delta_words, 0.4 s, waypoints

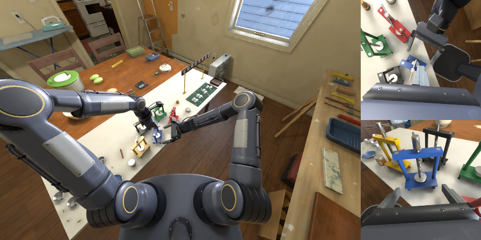R -106 723 402, -82 57 0, -1 0 100, 110. L -142 591 384, 23 97 10, 40 0 -92, 0. Camera 768, 0 81 59, 100 0 0

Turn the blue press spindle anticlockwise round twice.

R left 27 down 19 tipaway 0 L down 3
